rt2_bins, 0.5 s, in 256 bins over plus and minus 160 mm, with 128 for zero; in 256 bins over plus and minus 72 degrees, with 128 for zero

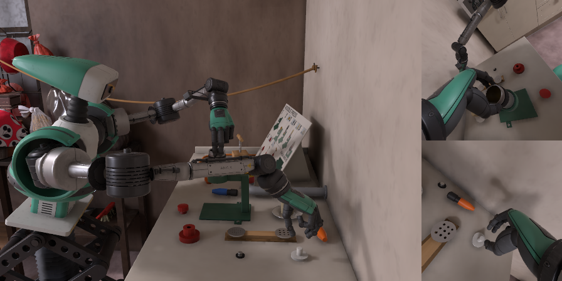R 736 -275 857, 1 -1 -100, 100 -8 1, 24, tips 15 27 124, 24 66 125, 6 67 125, -10 40 66, -21 39 60. L 532 14 1004, 0 -1 -100, -5 100 -1, 46, tips 16 -16 124, 25 -77 125, 6 -77 125, -10 -43 56, -22 -42 51. Base. Camera 485 -1179 1368, 2 96 -27, 100 -3 -3

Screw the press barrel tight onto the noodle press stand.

0 128 128 128 128 128 128 190 128 128 128 128 128 128 128 128 128 128 128 128 128 128 128 128 128 134 128 128 128 136 127 149 133 129 118 130 128 119 131 128 128 128 128 128 128 128 128 128
